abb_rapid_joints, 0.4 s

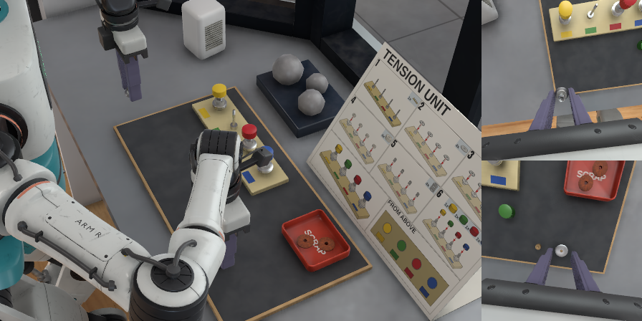R joints 87 59 -100 123 -98 80 -123, 369 -236 54, 0 1 -100, 14 -99 -1, 42. L joints 99 48 -99 136 -88 84 -84, 305 161 124, 0 0 -100, 14 -99 0, 31. Torso joints 287. Base. Camera 164 -927 1066, 22 64 -73, 95 -32 1
T_ROB_R: MoveAbsJ [86.7,58.8,-100.3,122.8,-98.2,79.7,-123.4], vmax, fine, tool0;
T_ROB_R: g_MoveTo 42.2;
T_ROB_L: MoveAbsJ [98.6,47.8,-98.8,135.8,-87.8,84.3,-84.3], vmax, fine, tool0;
T_ROB_L: g_MoveTo 31.1;
Set_torso [287.3];
Set_base [0.0,0.0,0.0];

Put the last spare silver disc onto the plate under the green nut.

T_ROB_R: MoveAbsJ [84.2,57.4,-101.6,121.7,-101.7,77.9,-122.3], vmax, fine, tool0;
T_ROB_L: MoveAbsJ [98.7,47.8,-98.7,135.9,-87.8,84.3,-84.3], vmax, fine, tool0;
T_ROB_L: g_MoveTo 28.0;
